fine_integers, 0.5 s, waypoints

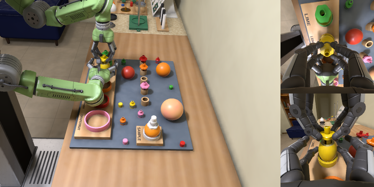R 412 115 952, 9 99 -11, 100 -9 0, 94, tips 19 -55 147, 18 55 147, -18 34 150, -18 -32 150. L 414 120 990, 0 0 -100, 99 -13 0, 16, tips 19 15 146, 18 -17 146, -18 -18 146, -18 17 146. Base. Camera 519 -843 1604, 6 76 -65, 100 -3 6
41178,11508,95154,-13541,-12428,-12213,9356,1875,-5502,14660,1842,5455,14683,-1842,3353,14952,-1842,-3174,14966,41381,11977,98994,23571,20761,7,1634,1914,1517,14626,1842,-1717,14597,-1842,-1804,14638,-1842,1725,14625,0,0,0

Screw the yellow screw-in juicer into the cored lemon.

41181,11550,95143,-13534,-12426,-12209,9313,1870,-5426,14658,1842,5462,14669,-1842,2147,14773,-1842,-2018,14778,41266,11906,98570,28811,12465,-1,164,1796,477,14216,1942,-117,13995,-1742,-103,13989,-1742,126,14025,3,1,-1
